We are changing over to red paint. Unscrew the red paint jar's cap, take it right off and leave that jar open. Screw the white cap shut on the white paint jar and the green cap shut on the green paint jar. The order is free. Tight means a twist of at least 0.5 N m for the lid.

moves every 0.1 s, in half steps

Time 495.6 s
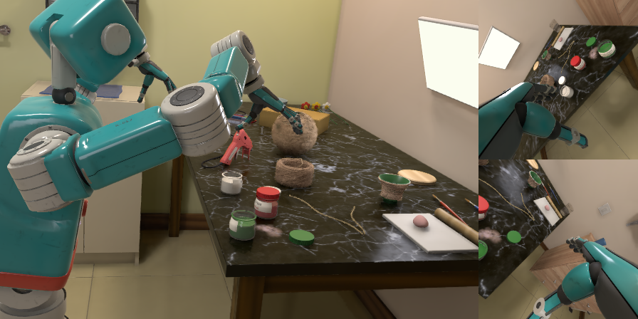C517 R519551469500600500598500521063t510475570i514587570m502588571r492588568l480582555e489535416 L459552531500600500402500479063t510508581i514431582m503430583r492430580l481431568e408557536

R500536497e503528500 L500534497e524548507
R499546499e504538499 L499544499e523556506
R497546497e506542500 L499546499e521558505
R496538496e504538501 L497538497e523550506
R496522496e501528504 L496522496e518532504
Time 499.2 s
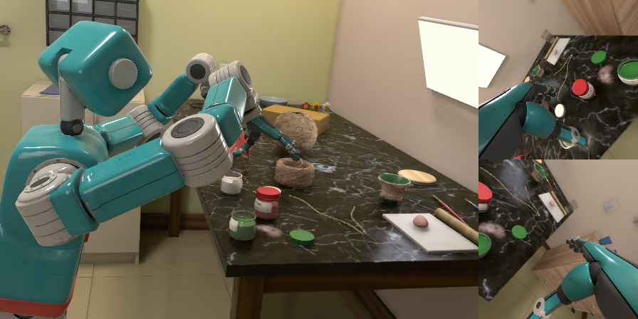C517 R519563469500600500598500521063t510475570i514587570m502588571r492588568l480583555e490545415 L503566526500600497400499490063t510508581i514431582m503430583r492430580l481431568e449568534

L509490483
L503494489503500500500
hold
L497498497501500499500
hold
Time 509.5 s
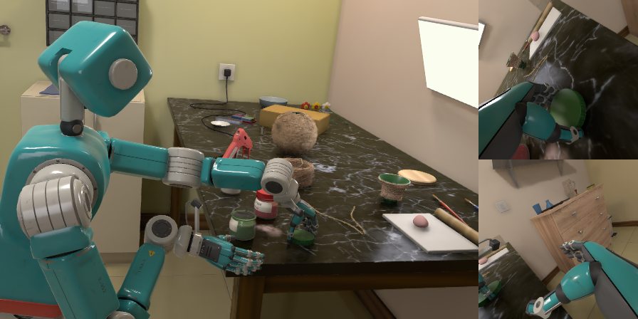C517 R515604458578521559560501420063t510487578i514575579m503575580r492576577l481573564e460622410 L547613496500600500414500449051t510500582i514439583m503439583r492440580l481438571e478581499

Li500499500m500501500r500505500l500505501
Lt500487501i500505501m500502500
Lt501476498i500512500m500505499
Lt501470495i500516499m500508499
Lt501472495m500509499
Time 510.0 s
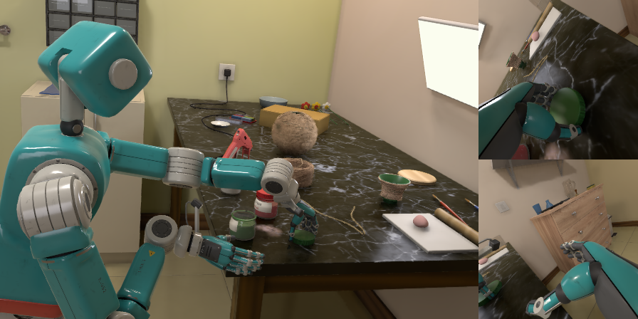C517 R515604458578521559560501420063t510487578i514575579m503575580r492576577l481573564e460622410 L547613496500600500414500449048t510496582i514438583m502439582r492443580l481443572e478581499

L494494500499498499500i499517499m500510499r500505500l500501500
L492486500
L482470501500490500500
L463448502500474500500m501510499
L446430505500458500500
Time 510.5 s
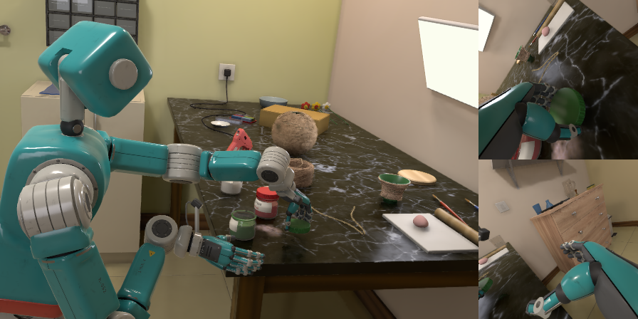C517 R515604458578521559560501420063t510487578i514575579m503575580r492576577l481573564e460622410 L543607496500600500419500441048t510497582i514439583m502439582r491445580l481444572e477579502

L431418506500444500500e495468524
L421422507500438500500
L416436506500440500500e487456530
L412458507500442500500e480418539
Re503500503 L401488510500440503500e464406546
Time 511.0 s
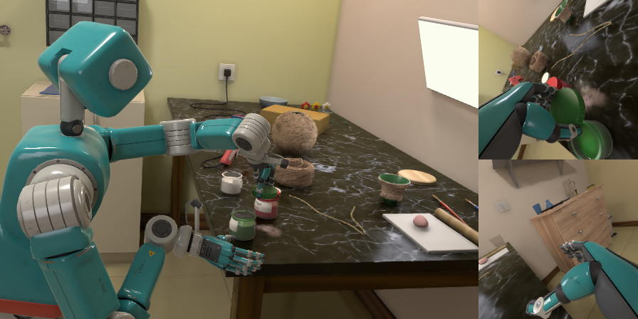C517 R515604458578521559560501420063t510487578i514575579m503575580r492576577l481573564e460623410 L521589499501600500465501406048t510497582i514439583m503439582r491445580l481444572e473567512

L399510514499442504500e463430536
L422516512499454501500e471456522
L450516506499470501500e487482510
L476508501499486501500e496496504
hold
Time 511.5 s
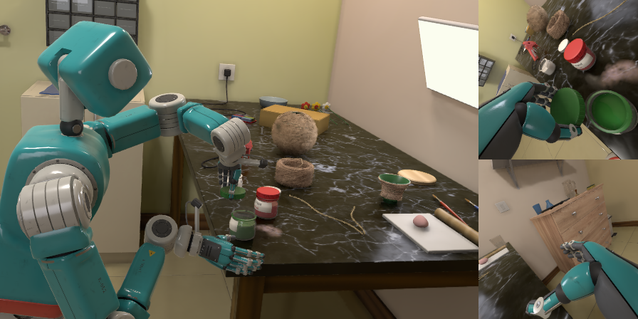C517 R515604458578521559560500420063t510487578i514575579m503575580r492576577l481573564e460623410 L506592501500600500494500400048t510497582i514439583m503439582r491445580l481444572e467556518

R497500497
hold
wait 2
L501500496
hold
hold
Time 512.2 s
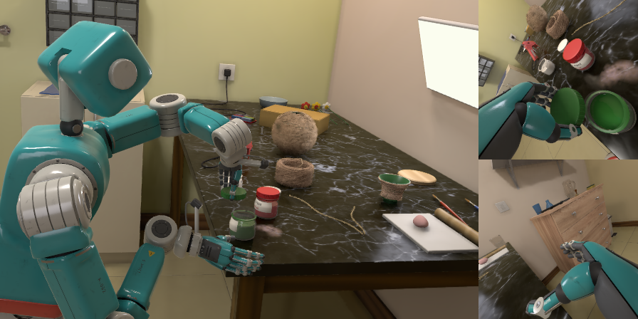C517 R515604458578521559560500420063t510487578i514575579m503575580r492576577l481573564e460623410 L507592501500600499494499400048t510497582i514439583m503439582r491445580l481444572e467556518

hold
hold
L499498499
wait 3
L502500493
L510504487e513496482
L520508478e519492471
L524508473e523492464
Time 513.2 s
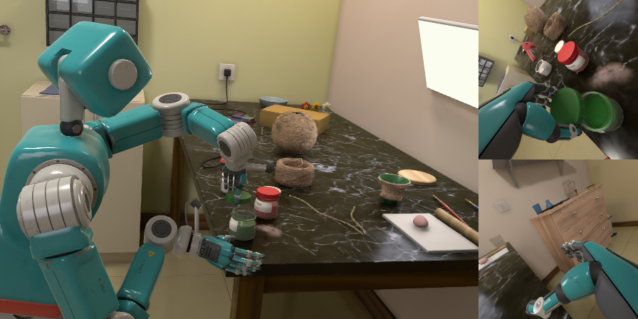C517 R515604458578521559560500420063t510487578i514575579m503575580r492576577l481573564e460623410 L510594498500600499494499400048t510497582i514439583m503439582r491445580l481444572e469555514

L522510476e520494466
L514512483i499517499r501504499e514498475
L507510490e507498485
L500506497e504496490
L497502500501500499500e503498494
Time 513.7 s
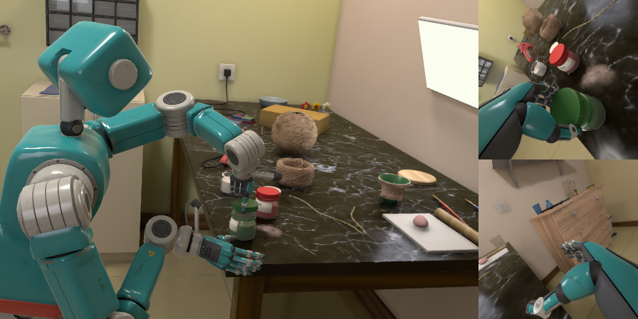C517 R515604458578521559560501420063t510487578i514575579m503575580r492576577l481573564e460623410 L513596495500600500494500400048t510497582i514439583m503439582r492445580l481444572e472554509

Le503504497
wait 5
L497500500
hold
hold
hold
hold
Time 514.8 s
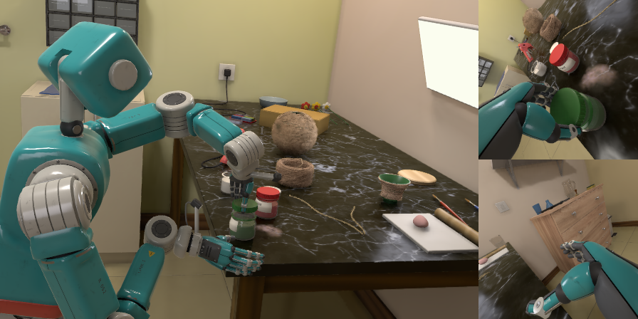C517 R515604458578521559560501420063t510487578i514575579m503575580r492576577l481573564e460623410 L513597495500600500494500400048t510497582i514439583m503440582r492445580l481444572e472554509

L496502499e504498493
L496504499e500492494
L499506499e502494493
L499508499
L499508499
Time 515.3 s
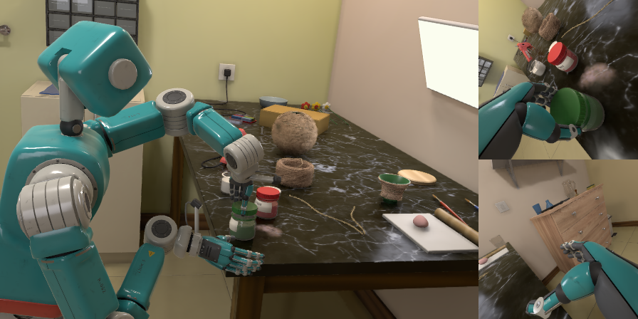C517 R515604458578521559560500420063t510487578i514575579m503575580r492576577l481573564e460623410 L513599495500600500494500400048t510497582i514439583m503440582r492445580l481444572e472553509

L497506500
L497504500
hold
L497500497
hold
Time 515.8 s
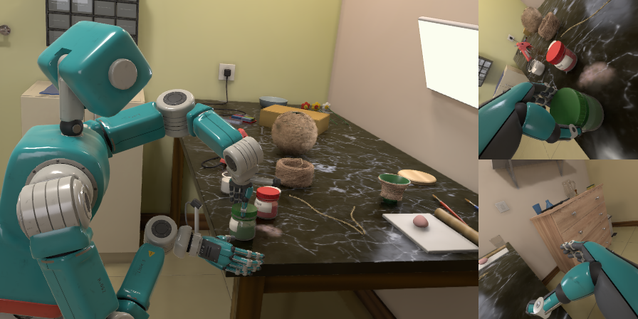C517 R515604458578521559560501420063t510487578i514575579m503575580r492576577l481573564e460623410 L513599495500600500494500400048t510497582i514439583m503440582r492445580l481444572e472553509

Lt500473495r501503500
hold
L497500500500504500500
L497502500500516500500
L497504500500534500500
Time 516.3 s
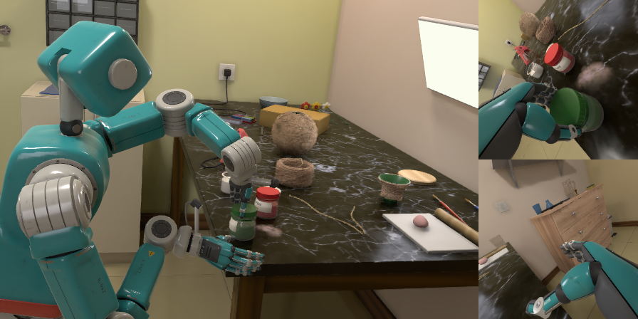C517 R515604458578521559560501420063t510487578i514575579m503575580r492576577l481573564e460623410 L513600495500600500489500401048t510497582i514439583m503440582r492445580l481444572e471553509

R497498500499500499500 L497504500500558500500
L497504500500576500500
L497504500500584500500
L497500500500578500500e468498536
L500490497500550500500
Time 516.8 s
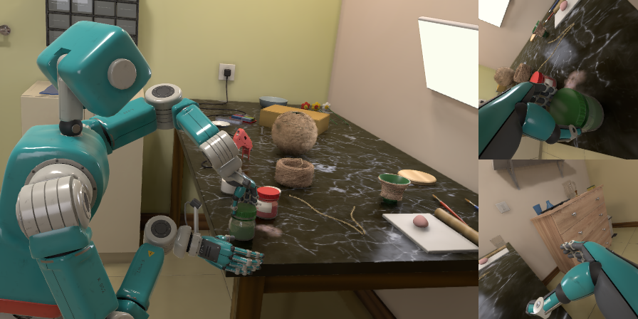C517 R515604458578521559560500420063t510487578i514575579m503575580r492576577l481573564e460623410 L513599495500600500428500430048t510497582i514439583m503440582r492445580l481444572e464552519

L503482492500518500500
L510482476500476500500
L517488463500442500500
L523492452500420500500
R500500500 L526496449500412500500
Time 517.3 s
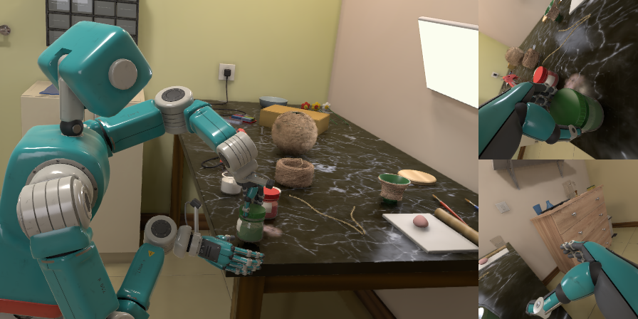C517 R515604458578521559560500420063t510487578i514575579m503575580r492576577l481573564e460623410 L517597488500600500455500411048t509497582i514439583m503440582r492445580l481444572e471551508

R500502511 L525498451500414500500
R497506525 L523498455501420499500
R497510542 L519504465501436499500
R501514558 L512510475499454499500
R511512560e518486547 L504512487499474499500
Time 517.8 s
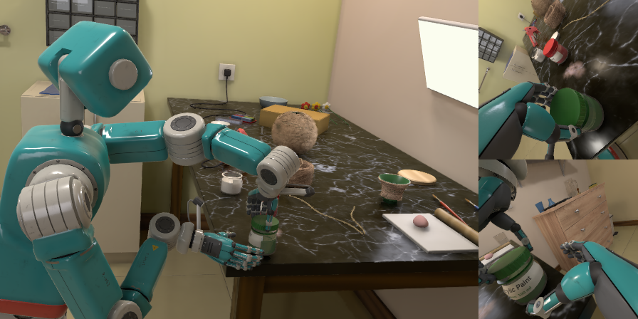C517 R516607468578521559560500420063t510487578i514575579m503575580r492576577l481573564e460622417 L524598477500600500521500402048t509497582i514439583m503440582r492445580l481444572e480560483

R522506548e531480537 L499510499e503526480
R531502537e538476527 L496506501
R534500532e541474522 L494502503500500500500
R528500523e535476516 Lt502473496m500509500
R520498514e525482512
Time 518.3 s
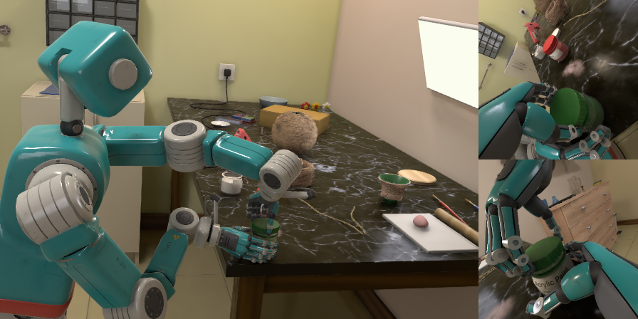C517 R524607477578521559560500420063t510487578i514575579m503575580r492576577l481573564e469616424 L524599477500600500523500403048t510498582i514439583m503440583r492445580l481444572e480563481

R510498507e515490507
R503498503
hold
hold
Rt500502502i500497502m500497502r500496502l500497503 Lt502470494i500518499
Rt500504503i500494503m500495503r500495503l500495504 Lt504457485i499526497m500514498r500505500
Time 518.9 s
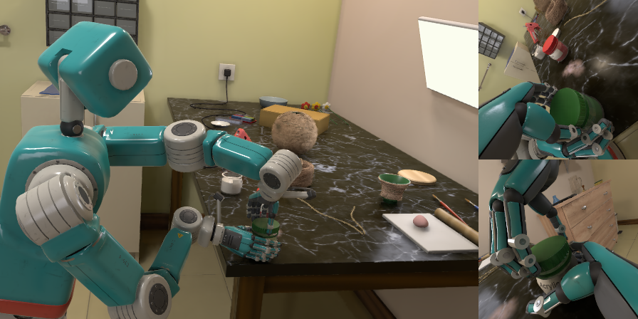C517 R525607478578521559560500420063t510487579i514574580m503574581r492574578l481573565e470615425 L524599477500600500523500403048t510498582i514440583m502440583r492445580l481444572e480563481

Ri500493503r500495502 Lt505454482i499527496r500506500
Rt500507502i500493502m500495501r500495501l501495503 Lt505453480i499530494m501517497r500507499l500502500
Rt500507502m500494500r500494500 L494500500
Rt500505501i500493500m500495500r500494500
Rt500501500m500494500r500494500
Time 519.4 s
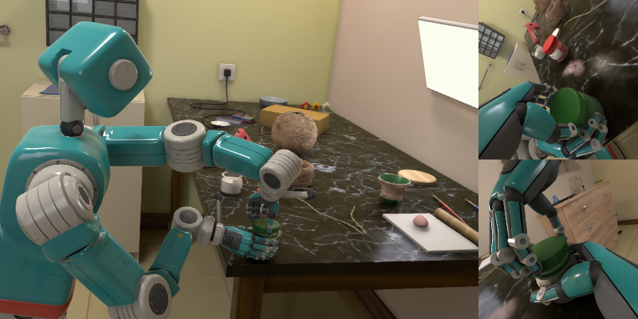C517 R525607478578521559560500420060t510495582i514565583m503566582r492566580l482567569e470615425 L524599477500600500523500403047t510497582i513439583m502440583r491446580l481446572e480563481

Ri500497500m500494500r500494500
Rt500506500i500501500r500499500
Rm500500501l500503498
Rt500506500m500501500
Rt500505500
Rt500514500i500491501m500495500r500496501l500502499
Rt502532494i499481500m500489499r500494501
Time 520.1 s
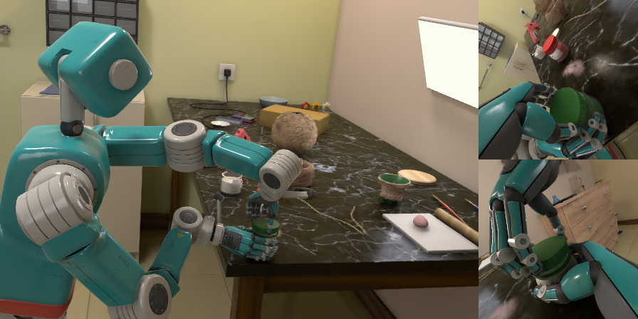C517 R525607478578521559560500420052t510502582i514564582m503565583r492565580l482570567e470615425 L524599477500600500523500403047t510496582i513439583m502440583r491446580l481446572e480563481

Rt504545483i499472497m500483498r500491501l500499501
R499498499500492500500t504545482i499473497r501491501l500497502 L494500500500518500500
R497500497500480500500t504545479i499472495m500482497r501490501e515498469 L494500500500542500500
R499500496500466500500m501482498l500498501 L496500501499570499500
R500500497501454501500l500498501 L496500501499592499500
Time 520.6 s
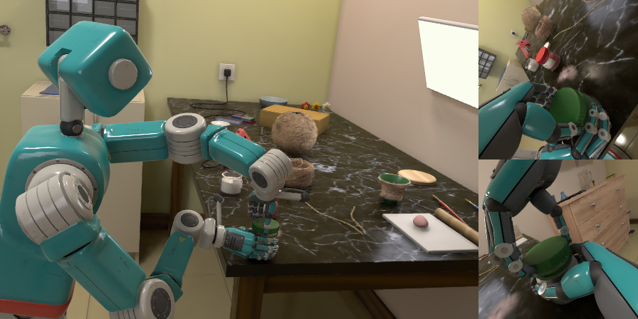C517 R525607478569521569571499429047t512505582i514560582m502563582r491564580l482567568e473615419 L524599477500600500493500400047t511497582i513439583m502440583r491446580l481446572e480560489

R499500499501448501500 L496502501500604500500t502454480
R499500499500446500500l500501500 L496502501500606500500
R500500500500446500500e529474438 L496502501500606500500
R500500500500446500500 L497500500500606500500
R501500499500446500500t502544480l500498501 L497500500500606500500
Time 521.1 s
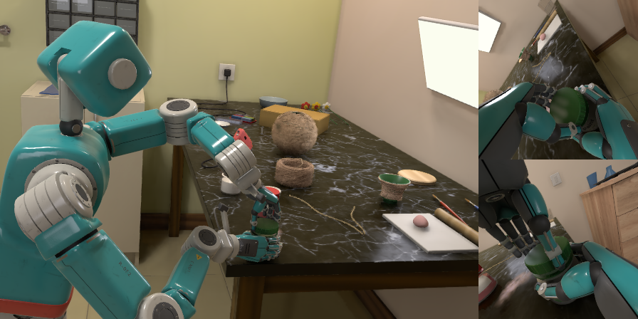C517 R524607478529521593596499471046t512505582i514560582m503563582r492564580l482567568e479611403 L524600477500600500414500450047t511496582i513439583m502440583r491446580l481446572e473558509

R501500501500446500500 L497502500500606500500
R501500501501448501500t502545479r501492500l500497501 L496502501501606501500
R501500501501448501500i499474496l500497501 L497500500501608501500
R503500503500446500500 L497502500500608500500
R504500501500446500500m500484498r501492500l500497501 L497502500499606501500
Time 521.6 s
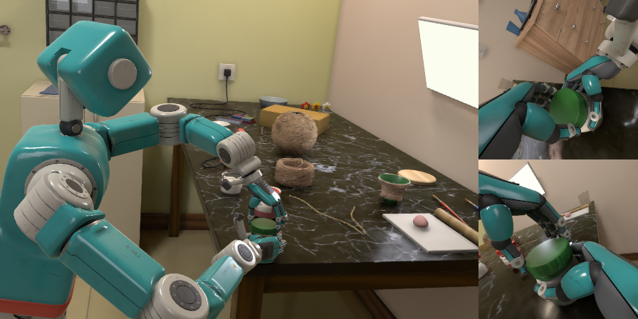C517 R523607479481520596598500520046t512504582i514559582m503561582r492563580l482563570e488596395 L524600478500600501411500545047t509496582i513439583m502440583r491446580l481446572e466563520

R503500500500448500500 L499500499500606500500
R503500500500450500500 L499500499500606500500
R501500499497456500500 L497500497500592500500
R499500499497464500500t501547479i500476496m501486498r500492500 L496500499500570500500
R499500499499478499500 L494500497500542500500t501454480i501531494r502506500
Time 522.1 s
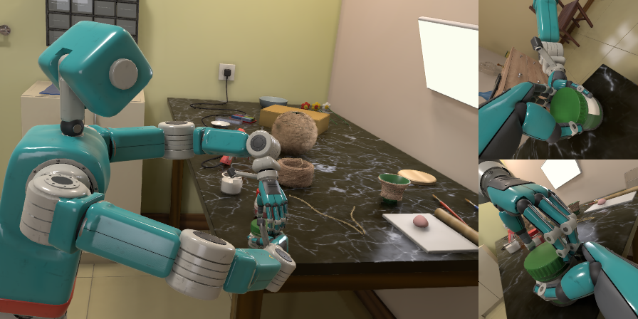C517 R523607478444520580582500557046t512503582i514558583m502561582r492562580l482562571e495582403 L524600478500600500474500597047t514496582i511439582m500441583r491447580l481446572e472570514

L492500497500518500500
Lt495454479i503532493r502503500
hold
hold
R499500499499492501500 L493500498503514500500
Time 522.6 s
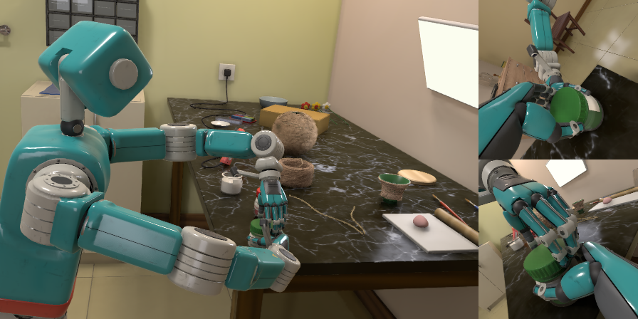C517 R523607478442521579580499559047t512502582i515558583m503560582r492562580l482561571e495582404 L524600478500600499480501598046t515496582i512439583m500441583r491447580l481446572e473570512

R499500499499486501500 L493500498503526500500t495454479r502505499
R500500500500484500500 L493500498503530500500
R499498499500484500500 L492500497501532501500m504517496
R499498499500486500500t499547479m501487499r501492500l501500500 L492500497501524501500
L490500498
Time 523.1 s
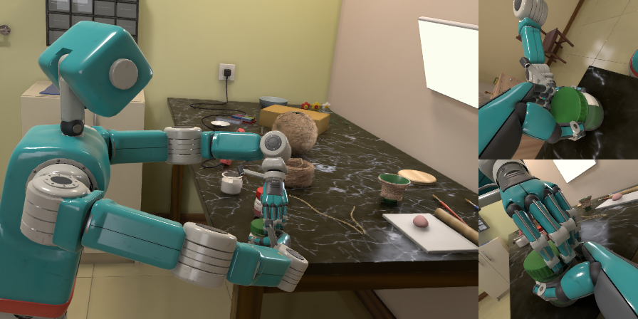C517 R523607478435521573575500566047t512503582i515558583m503560582r492562580l482561571e495582408 L525600478500600499499501600046t516496582i512439583m500441583r491448580l481446572e476570506

R496500499 Lr502502500
hold
R497500497t500542484i498480497m500489499r501493500l499500500 Lt496456482i502530494m503514497r501502500
R497500497497498500500t497519498i499492500m500495500r500497500 L490502498503500500500t495481498i501512500m502506499r501501500
R497500497497502500500t500499500i500501500m500501500r500501500l500501500 L490502498503490500500t500501500i500499500m500499500r500499500l500499500
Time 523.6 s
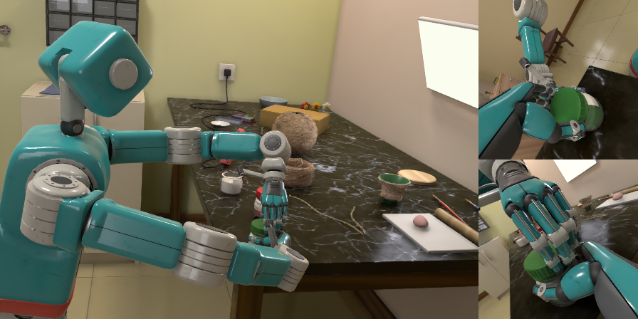C517 R523607478435521573575500566048t512502582i515558583m503561583r492562580l483562571e495582408 L525600478500600499498501600048t516497582i511439582m501441583r491447580l481446572e476570507

R496498496500506500500t500498500i500503500m500503500r500503500l500502499 L490500498503486500500t500503500i500497500m500497500r500497500l500497500
R494498497500506500500t500497500i500505500m500505500r500505500l500504498 L492500500501484501500t500504499i500495500m500496500r500496500l500495500
R496498499500504500500t499489498i500513498m500514497r500514497l500511493 L493500498501488501500t498512498i501493499m501490500r500482500l500487496e499496504
Rt498485495i499515496m500513497l500509495 L494500500501496499500t496510499i502494499r501481499l500490496
Rt498489496i499511496m499509497r500508498l499506496 Lt495506500i502497500m502495500r501488499l500492496
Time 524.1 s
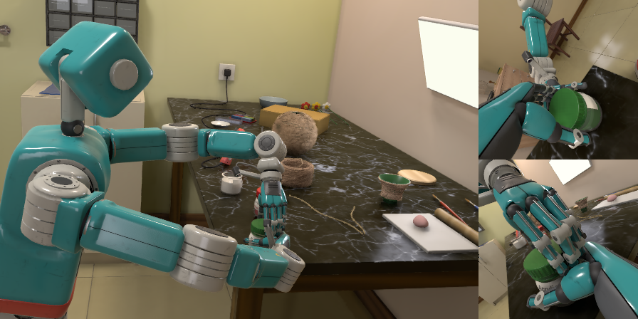C517 R524607478438520576578500563063t511488579i515573580m503574580r492576577l483572565e495582406 L524600478500600500488500599063t513509581i512431582m501431583r491429580l481434569e474570511

Rt498493497l499502498 Li502498500r501498499
Rt501497498l499501499 Ll500499500
Lt499499500m501499499
Rt502500499 Lt499499500l501500500
R493500498t501501500 L493500498m501498500
Rt500502501 Lm500499500
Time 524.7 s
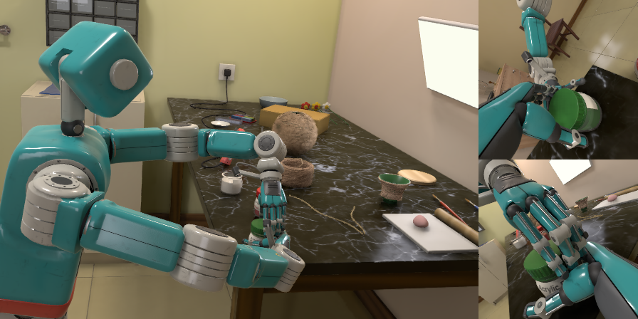C517 R523607478438521576577500563063t512484577i514576579m502576579r492576577l482574564e495582406 L524600478500600500488500599063t510508581i514430582m503431582r492430580l482432568e474570511

Rt498502501 Ll500499500
Rt499502501
Rt501501501
R499498496500502500500 L496496499
R503496489500506500500t500501500 L496490499
R512494478499510499500 L496478501500496500500
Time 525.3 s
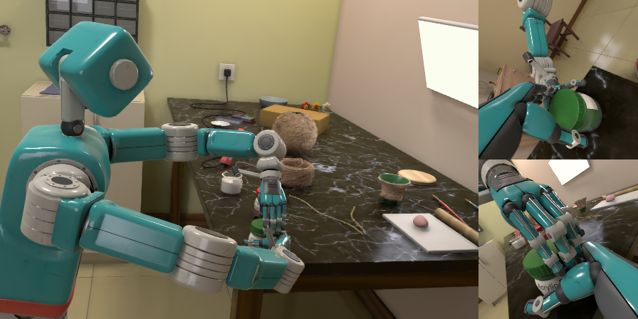C517 R524607478439520577578500562063t512486578i514576579m502576579r492576577l482574564e495582405 L524600478500600500488500599063t510508581i514430582m503430582r492430580l482431567e474569511

R520490466499514499500t498500500 L497464508500490503500
R520482466500518500500 L500460525497474506500
R512470480500518500500 L502470551496448510500
R499454499500516500500 L506482575493426513500
R483440517500516500500 L509492589489412514500e464496543
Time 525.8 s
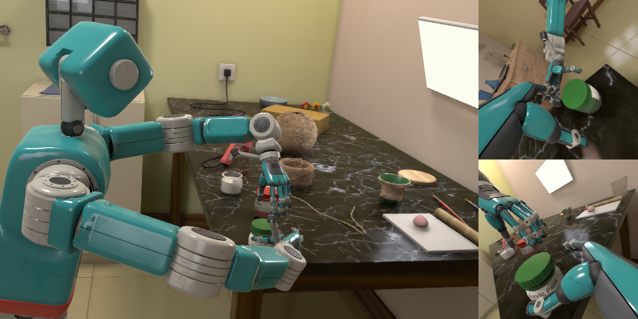C517 R528601472452521585587500549063t510487578i514576579m502576579r492576577l482574564e495578397 L525592488494600495453501588063t510508581i514430582m503430582r492430580l482431567e470566517

R474430528500516500500 L509498592484406513500e461496543
R473428532500514500500 L507500593481404510500e461498541
R473430532500514500500 L507500593482406507500
R471432534501516499500 L507498593480406503500
R468444539501518499500 L506500592480406500500
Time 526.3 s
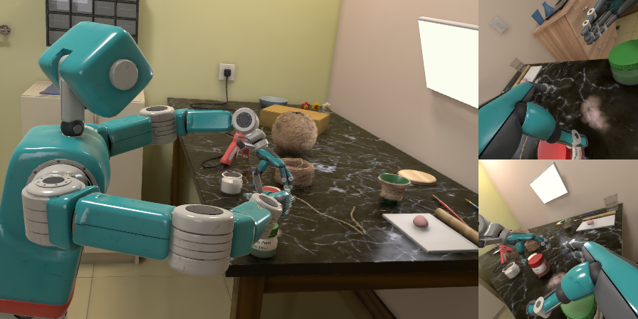C517 R522582481465521591593500536063t510487578i514576579m502576579r492576577l482574564e494569395 L529592513500597474402505519063t510508581i514430582m503430582r492430580l482431567e458565528

R461464549500522500500e508514531 L506500592480406497500
R457482556500524500500e509540544 L507498591482406493500
R455500557500526500500e508556560 L507500588483406488500
R457518553500526500500e501564566 L505504585486404486500
R464540543501522501500e489576561 L505516582487404484500
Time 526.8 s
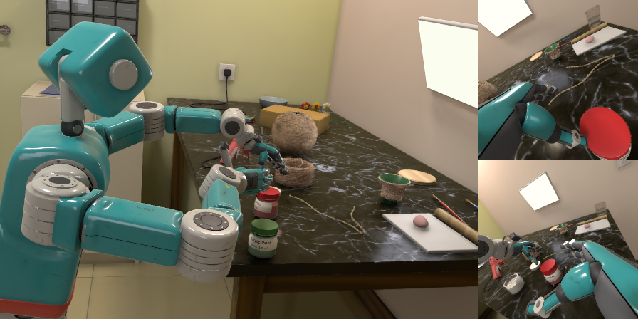C517 R513579495483521596598500518063t510487578i514576578m502576579r492576577l482574564e496579407 L531592536529591470418508443063t510508581i514430582m503430582r492429580l482431567e452564532

R471556536501518501500 L506526575490406481500
R476566532500516500500 L506540569495408480500
R474568531500516500500 L505544562497416480500
R473568532500516500500e460568545 L502534545499434484500
R474562528500514500500 L500520525500456489500
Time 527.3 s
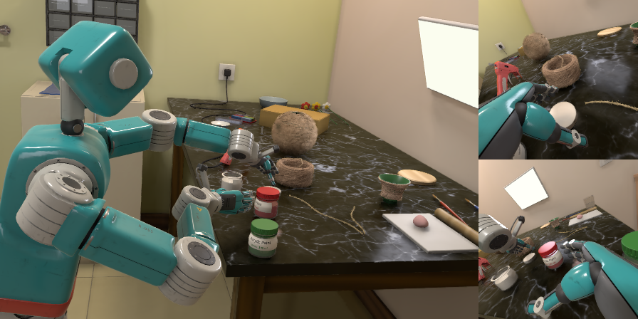C517 R506597506500521598600500500063t510487578i514576578m502576579r492576577l482574564e488598420 L534602558558582504492511401063t510508581i514430582m503430582r492429580l482431567e460569527

R480546520500510500500 L498508510
R489528511 L497500500501494499500
R493512504500502500500
L496498496
hold
